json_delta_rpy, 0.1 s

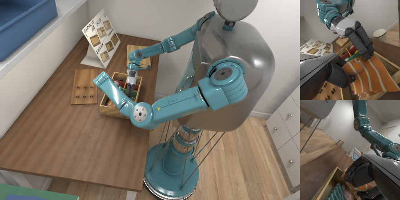R 385 -25 123, 1 30 -95, 2 95 30, 1, tips 16 42 123, 21 57 125, 4 58 125. L 469 -10 100, -7 0 -100, -1 100 0, 0, tips 17 -42 122, 21 -57 125, 4 -57 124. Base. Camera 284 731 853, -1 -72 -70, -98 -12 14

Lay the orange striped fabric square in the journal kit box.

{"right": {"position": {"x": 0.0, "y": -5.8, "z": -3.4}, "rotation": {"roll": 0.7, "pitch": 0.0, "yaw": -0.2}, "grip": 0.00}, "left": {"position": {"x": 0.0, "y": -3.7, "z": -1.3}, "rotation": {"roll": 0.2, "pitch": -0.4, "yaw": -0.2}}}
